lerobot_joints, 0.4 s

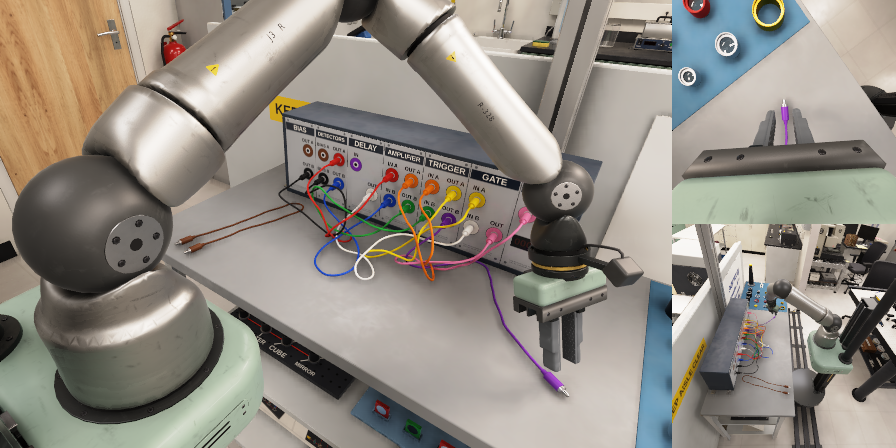R joints -2 58 -52 108 38 33 56, 395 -369 874, -19 -32 -93, -85 52 0, 24. Torso joints 571. Base. Camera -78 -336 1306, 69 50 -53, 59 -81 1
{"j1.pos": -1.7, "j2.pos": 57.7, "j3.pos": -51.9, "j4.pos": 107.6, "j5.pos": 37.8, "j6.pos": 33.3, "j7.pos": 56.3, "grip.pos": 22, "t1.pos": 571.0, "forward.pos": 0.0, "left.pos": 0.0, "turn_left.pos": 0.0}

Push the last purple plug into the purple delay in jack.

{"j1.pos": 0.3, "j2.pos": 60.7, "j3.pos": -48.6, "j4.pos": 106.7, "j5.pos": 39.7, "j6.pos": 30.4, "j7.pos": 56.1, "grip.pos": 17, "t1.pos": 571.0, "forward.pos": 0.0, "left.pos": 0.1, "turn_left.pos": 0.0}
